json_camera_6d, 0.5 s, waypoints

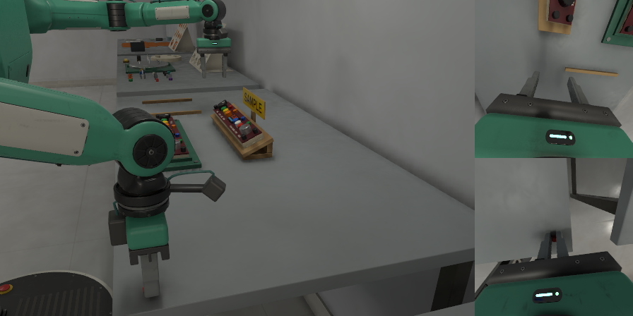R -120 174 543, -1 93 37, 28 36 -89, 11. L -81 -292 1358, 0 93 38, -98 8 -20, 60. Base. Camera 1179, 0 -93 -37
{"right": {"position": [-0.120, 0.174, 0.543], "rotation": [0.960, -0.095, 0.263, 0.279, 0.355, -0.892], "gripper": 0.011}, "left": {"position": [-0.081, -0.292, 1.358], "rotation": [0.213, 0.369, -0.904, -0.977, 0.079, -0.198], "gripper": 0.060}, "base": [0.000, 0.000, 0.000]}

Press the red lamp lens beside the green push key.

{"right": {"position": [-0.120, 0.156, 0.538], "rotation": [0.960, -0.098, 0.261, 0.279, 0.355, -0.892], "gripper": 0.000}, "left": {"position": [-0.081, -0.292, 1.358], "rotation": [0.214, 0.370, -0.904, -0.977, 0.079, -0.198], "gripper": 0.060}, "base": [0.000, 0.000, 0.000]}
